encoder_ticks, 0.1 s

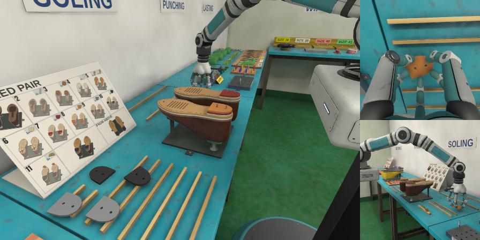R joints 38 65 60 0 54 -73, 604 -425 843, 0 0 -100, 83 56 0, 49, tips 0 -32 146, 32 -11 146, 19 26 146, -19 27 146, -33 -11 146. Torso joints 719. Base. Camera 293 574 1209, 36 -80 -48, -92 -40 -1
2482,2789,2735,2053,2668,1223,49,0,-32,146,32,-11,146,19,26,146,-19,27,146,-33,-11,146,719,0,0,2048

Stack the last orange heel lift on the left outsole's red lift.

2469,2688,2888,2053,2616,1144,34,0,-30,145,27,-10,145,17,23,145,-17,24,145,-28,-9,145,719,0,0,2048
